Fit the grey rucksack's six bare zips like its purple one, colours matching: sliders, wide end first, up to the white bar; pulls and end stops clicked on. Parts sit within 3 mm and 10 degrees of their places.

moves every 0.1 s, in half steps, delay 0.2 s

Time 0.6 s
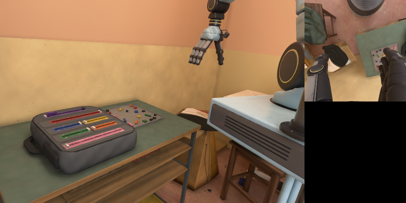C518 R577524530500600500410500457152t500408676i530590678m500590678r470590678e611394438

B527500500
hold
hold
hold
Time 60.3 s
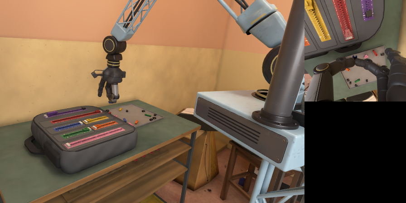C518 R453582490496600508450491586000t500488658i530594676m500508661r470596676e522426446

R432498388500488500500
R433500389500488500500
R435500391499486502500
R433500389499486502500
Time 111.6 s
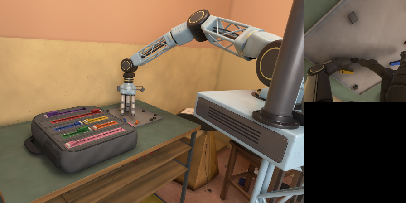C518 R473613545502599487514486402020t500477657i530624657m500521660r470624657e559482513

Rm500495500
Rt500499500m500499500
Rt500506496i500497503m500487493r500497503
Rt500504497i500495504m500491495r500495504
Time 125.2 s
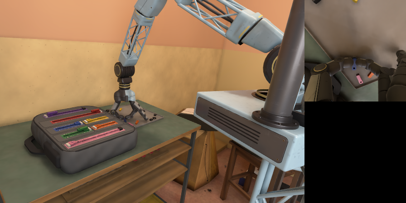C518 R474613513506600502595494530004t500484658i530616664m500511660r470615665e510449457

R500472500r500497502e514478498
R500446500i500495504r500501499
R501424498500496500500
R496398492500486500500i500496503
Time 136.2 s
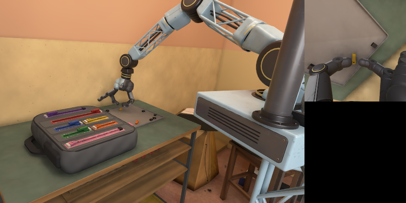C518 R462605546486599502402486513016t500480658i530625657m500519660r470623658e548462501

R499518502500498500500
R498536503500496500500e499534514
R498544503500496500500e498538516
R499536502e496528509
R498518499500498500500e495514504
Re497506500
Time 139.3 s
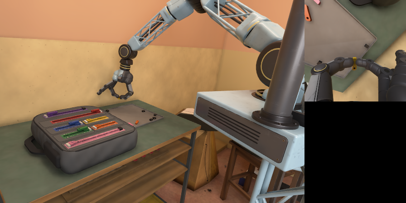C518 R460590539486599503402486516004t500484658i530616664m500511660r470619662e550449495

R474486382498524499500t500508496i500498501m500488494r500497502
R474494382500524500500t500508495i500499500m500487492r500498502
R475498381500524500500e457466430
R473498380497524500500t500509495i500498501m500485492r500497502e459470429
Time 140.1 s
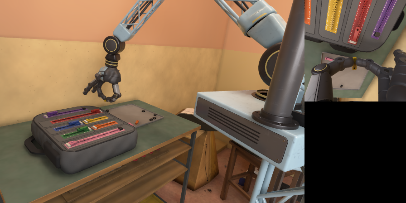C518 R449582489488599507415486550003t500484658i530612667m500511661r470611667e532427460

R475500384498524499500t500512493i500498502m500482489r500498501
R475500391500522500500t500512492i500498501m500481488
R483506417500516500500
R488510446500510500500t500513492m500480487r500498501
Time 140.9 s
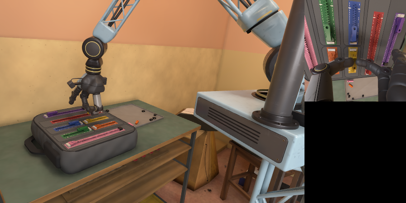C518 R441583455490599510429486569003t500484659i530608669m500511661r470608669e520424436

Rt500515490i500498501m500477484r500498502
hold
Rt500516489i500498501m500475483r500498502
hold
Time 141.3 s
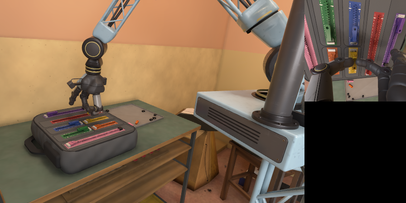C518 R441583455490599510429486569003t500484659i530606670m500511661r470606671e520424436

R500500500t500517488i500498502m500474481r500498501
hold
R500504500
R500518500498500499500t500518487i500498501m500472480r500498501
R500534500498498499500
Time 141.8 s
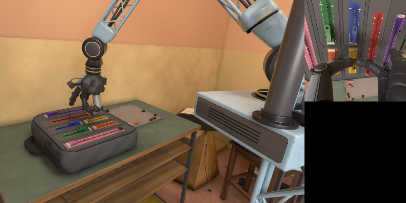C518 R441584455490599510429486569003t500484659i530604672m500511661r470603672e520424436

R500540500t500519487m500471479r500497501
R500532500t500519486i500498501m500471478
R500528500
R500532500t500520486i500497501m500469477r500499501
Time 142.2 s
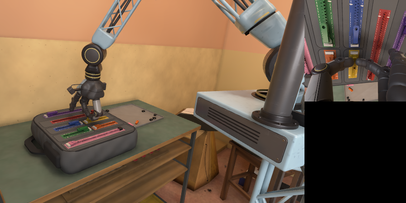C518 R441590455491599509428487569003t500485659i530602673m500511661r470601673e517428438

R500532500
Ri500498501m500468477r500498501
R500528500
Rt500521487i500498501m500466476r500498501
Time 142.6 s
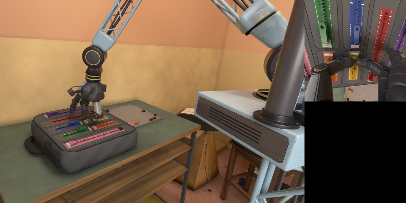C518 R441591455490599509428486569005t500485657i530599675m500513659r470598675e515429437

hold
R500522500t500522487i500498501m500465476r500498501
R500514500
R500504500t500522486i500498501m500465474r500498501
R500496500
R500492500
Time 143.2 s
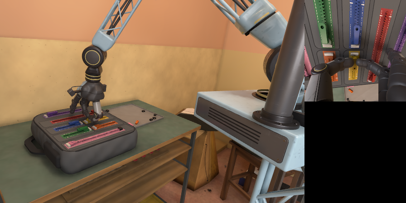C518 R441591455490599509428487569004t500485657i530596676m500512660r470596676e516429437

hold
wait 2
Rt500512492m500481487
Rt500500499m500499500
Rt500499500m500501500
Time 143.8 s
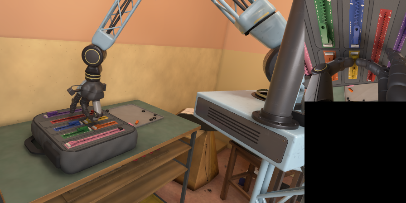C518 R441590455490599509428487568003t500484659i530596676m500511661r470595676e516428437

Rt500499500
Rt500498500m500502499
Rt500497500i500507497m500504500r500507497
Rt500496500i500516491m500506500r500517491
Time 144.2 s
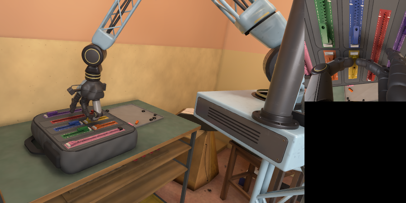C518 R441590455490599509428487568004t500484658i530596676m500512661r470595676e516428437

Rt500498500i500519489m500504500r500517490
Ri500516489r500515490
Ri500514490r500512491
Ri500510492r500511491
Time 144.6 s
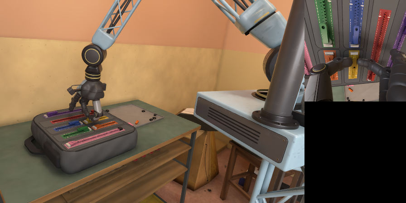C518 R441590455490599509428487568013t500481658i530612667m500517661r470611668e516428437

hold
hold
R504478508500504500500i500501499r500502498
R511458518500510500500t500499499i500501499m500501499
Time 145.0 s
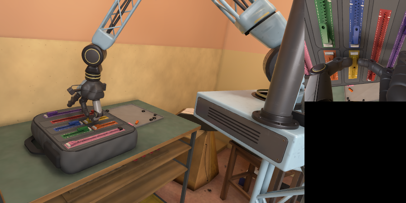C518 R441590455490599509428487568013t500480658i530624658m500517661r470623658e516428437

R530456553500524500500t500496499m500504499
R550472586500540500500
R562488610500552500500t500497500
R566494612500554500500e526494535
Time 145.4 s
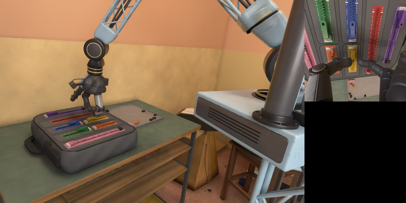C518 R445583462491599511437486577017t500479658i530624657m500519660r470624657e522423439

R567500613500554500500e521500538
R566502615500554500500
R566500615500554500500
R566500612500554500500
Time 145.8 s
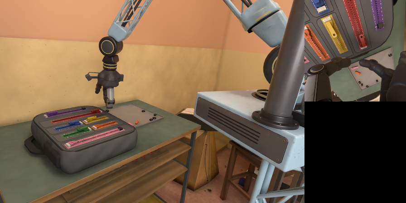C518 R457582482495599513466487593020t500477658i530625657m500521660r470624657e526422444

R566500612500554500500
R564498614501554498500
R566498615501554498500
R566500615501554498500
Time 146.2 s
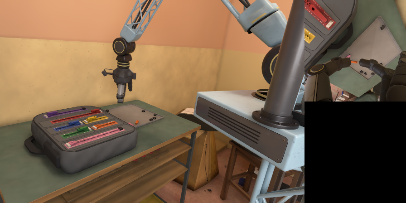C518 R473582509501599513510487599020t500477658i530625657m500521660r470624657e530424454

R566504615502554501500
R562510610502552501500
R560530603501548498500
R554550594501544498500e495558559
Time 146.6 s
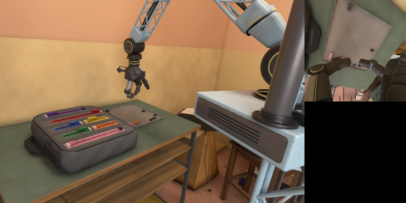C518 R487583532506599512547487587020t500477658i530625657m500521660r470624657e532429463

R541574571501534498500
R530588550502524501500
R514582525502512501500
R504564511
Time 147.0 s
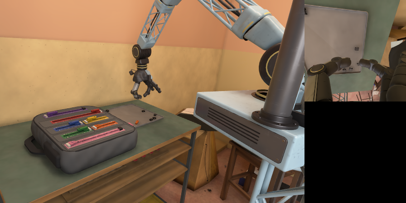C518 R496592549510599509569486572020t500477658i530625657m500521660r470624657e531439473

R500532500
hold
R498498499
hold
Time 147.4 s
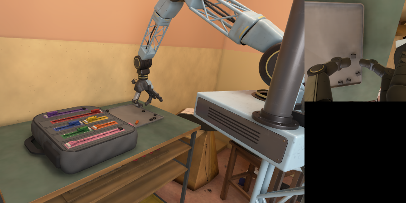C518 R498606552510599509572486568020t500477658i530625657m500521660r470624657e527449478

hold
R500500500
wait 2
R501518498500502500500
R504534495
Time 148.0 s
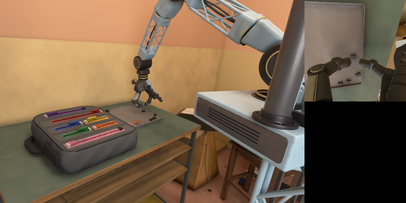C518 R498606552510599509572486568020t500477658i530625657m500521660r470624657e527449478

R504542495500502500500
R501532498
R500518500
hold
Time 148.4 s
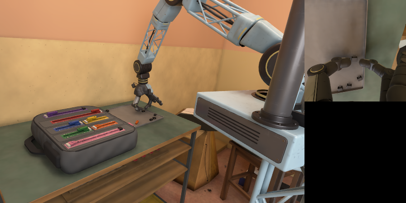C518 R498613551510599509573486567020t500477658i530625657m500521660r470624657e526453480

hold
Rt500503500m500499500
Rt500506500m500495500
hold
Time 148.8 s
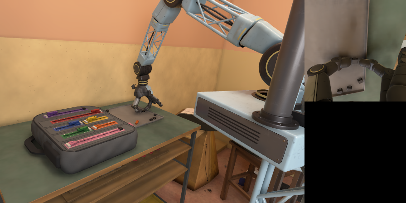C518 R498613551510599509573486567020t500477658i530625657m500521660r470624657e525454480

Rm500495500
Rt500503500m500499500
Rt500501499i500498502m500495498r500498502
Rt500502498i500497503m500494497r500496503
Rr500495504
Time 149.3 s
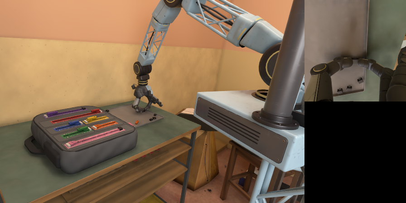C518 R498613551510599509573486567011t500482658i530624657m500517660r470624657e525454480

Rm500495498r500496503
Rr500498502
Rt500503499i500499501r500498502
R500500500t500504498i500498501m500494498r500497502
R500490500
R500474500t500505498i500499501m500492497r500497502
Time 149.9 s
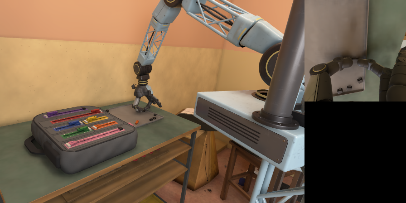C518 R499613551510599509573486567010t500482657i530621660m500515659r470619662e525454480

R500450497i500495503m500491496
R498430493500498500500t500506497i500494504r500498502
R490408480500494500500t500507497i500496503m500490495
R482398461500486500500t500508496i500498502m500489494r500498502
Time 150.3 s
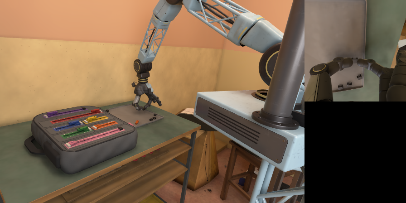C518 R498606551510599510573486567010t500482658i530617663m500515660r470615664e527447477

R468404436500478500500
R458426416500470497500t500509495i500497502m500487493r500498501
R450454400500466497500e503446440
R445476391498462499500t500510495i500498501m500486493r500498501
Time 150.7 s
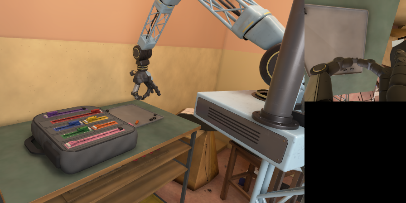C518 R493587541508599511565486575010t500482658i530614666m500515660r470614666e530432464

R444490388498460499500m500485492
R444498388498460499500
R443500387498462499500t500511494i500499501m500483491r500498501
R446502386498462499500t500511493i500498501m500482490r500498502
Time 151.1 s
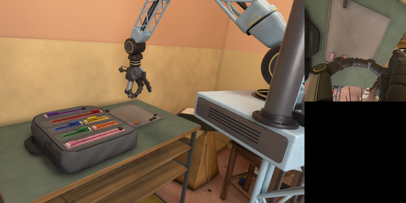C518 R482582519506599513541486590009t500482658i530611667m500515660r470612667e529424453

R443500387499462502500
R444500388499460502500t500512493i500498501m500480489r500498501
R444500388500460500500
R443500389498462499500t500513492i500498501m500479488r500498501
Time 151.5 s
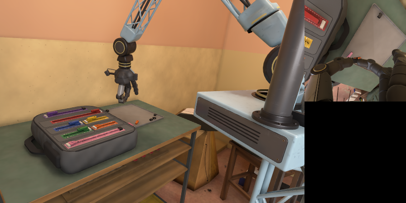C518 R470582496502599514515486598009t500482658i530609668m500515660r470610668e526421442

R443500387498462499500t500514491m500479486r500499501
R446500389499460502500
R446500389499460502500t500515491i500498501m500477486r500498501
R444500388500462500500
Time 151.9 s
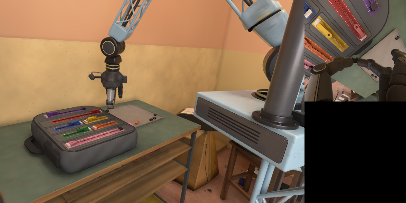C518 R460582475499599514490486599009t500482659i530607669m500515661r470608669e523420435

R443500389500462500500t500516490i500498502m500476484r500498501e482504464
R443500387499460502500e483506467
R446498389499460502500t500517489i500498501m500475483r500498501e483508467
R446500389500462500500e481512466
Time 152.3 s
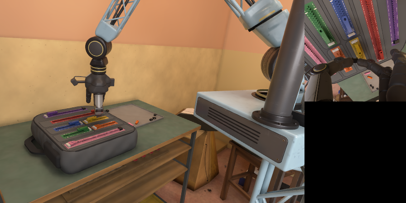C518 R448582452495599513463486592009t500482659i530606670m500515661r470606671e519421425

R445500391500462500500i500498501m500473482r500498501
R449504399500464500500
R463514427499474502500t500518488i500498501m500472481r500498501
R480524457499484502500
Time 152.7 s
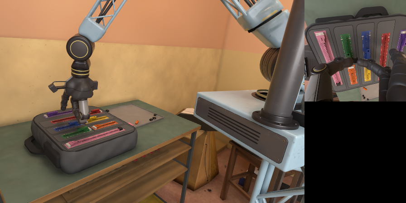C518 R435582427491599511436486576009t500482659i530603672m500515661r470604672e514424416

R492520484t500519487i500498501m500471480r500497502
R498508496
R502500501500500500500t500520486i500498501m500470478r500498501
hold
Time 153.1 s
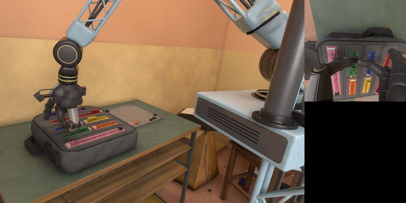C518 R430586418490599510429486569009t500482659i530601673m500515661r470602673e511427415

Ri500498501m500469477r500498501
Rt500521485i500498501m500468477r500498501
hold
Rt500522484i500498501m500467475r500498501
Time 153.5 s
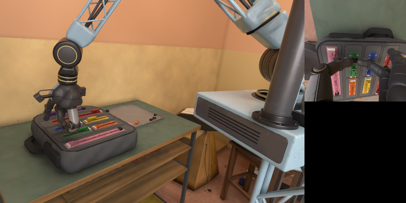C518 R431586418490599510429486569009t500482659i530598674m500515661r470598675e511427415

hold
Ri500498501m500466474r500498501
R500502500
R500516500500502500500t500523483i500497501r500498501
R500532500502504501500
R500536500
R500528500
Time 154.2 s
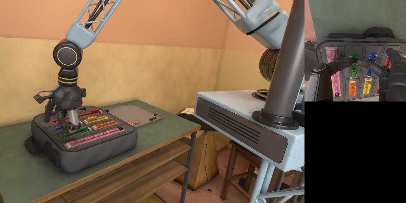C518 R431588418490599510429486569009t500482659i530596675m500515661r470596676e510428415

R500526503
R502530501
R502532501
hold
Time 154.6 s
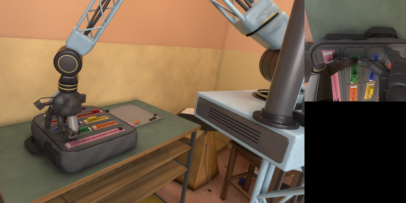C518 R430593418489599511430485570010t500483658i530595676m500516660r470596676e507431413

R499528502t500522486r500499500
hold
R499526502
R499518502
R499508502
R499500502
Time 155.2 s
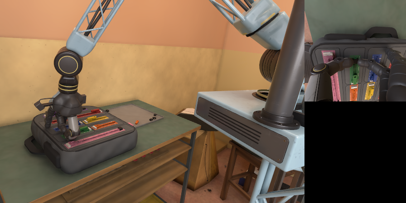C518 R430593418489599511430485570010t500483657i530595676m500516659r470595676e507431413

R500494500
R502492501
hold
Rt500523483m500465472
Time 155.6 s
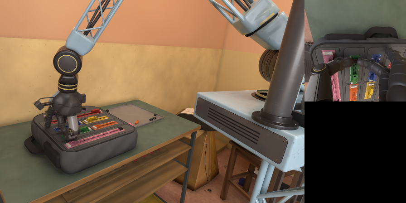C518 R430592418490599511430485570009t500483659i530595676m500515661r470595676e508430413

hold
Rt500518488m500472480
Rt500506496m500489494
Rt500499500m500500501
Rm500501500
Rt500499500
R500500500t500498500m500502500
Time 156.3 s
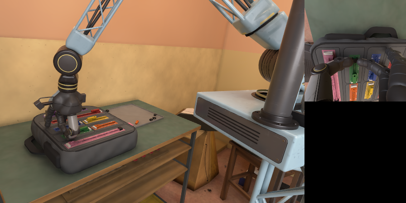C518 R430592419490599511430485570009t500482659i530595676m500515662r470595676e508430413

Rt500497500i500511495m500504500r500511495
Rt500497499i500516491m500504499r500520489
Ri500521488r500520488
Rt500499499i500519487m500501499r500516489
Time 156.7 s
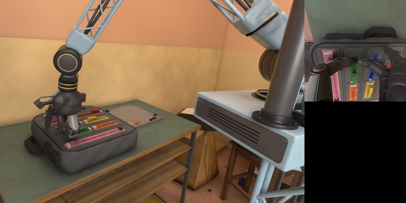C518 R430592419490599511430485570014t500480659i530600673m500517662r470601673e508430413

Ri500513490r500512491
Ri500508494
Rr500504496
Ri500502498
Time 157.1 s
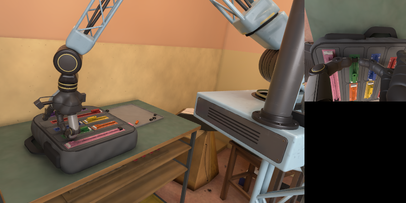C518 R430592419490599511430485570017t500479658i530621660m500519661r470622660e508430413

Rr500501499
R502496501
R504478505500498500500i500501499
R512458514500496500500t500498500m500501499
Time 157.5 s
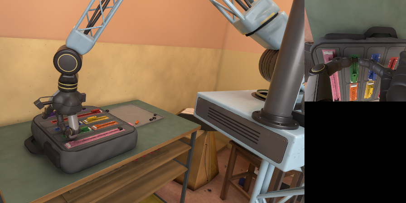C518 R430592419490599511430485570017t500479658i530624658m500519661r470624658e508430413

R535452544498486499500m500502499
R558460576498474499500m500502500
R572478597498468499500
R577492601497466498500e551474581
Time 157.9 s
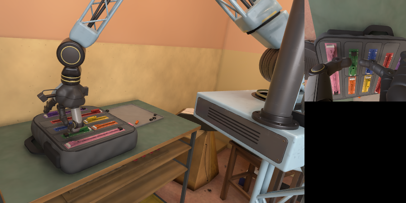C518 R435584424489599510425485565019t500478658i530624657m500520660r470624657e516423420

R577500598498466496500e545480564
R575500599500468497500e541480549
R578500599500468497500e539484542
R577500601500466497500e539486542
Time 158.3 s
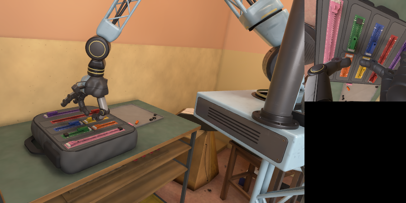C518 R449582442488599506413487547020t500477658i530624657m500521660r470624657e524419432

R577500601500466497500e539490545
R577500601501466496500e536492545
R575500599501466496500e535494544
R575500599500466497500e533496540
